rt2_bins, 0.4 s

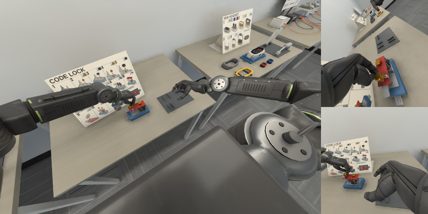R 397 -303 192, 13 76 -64, 98 -17 0, 32, tips 12 8 104, 12 70 105, 5 37 62, -8 34 55, -18 33 50. L 518 -90 111, 1 0 -100, -31 95 -1, 0, tips 4 -46 97, 16 -50 106, 6 -49 105, -9 -36 47, -18 -35 42. Base. Camera 118 -42 626, 48 -29 -83, -52 -86 0

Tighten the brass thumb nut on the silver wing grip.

0 128 128 128 128 128 128 152 128 128 128 128 128 128 128 128 128 128 128 128 128 128 128 128 128 128 128 128 128 162 125 158 136 131 105 134 129 109 133 128 129 135 128 130 133 128 128 128
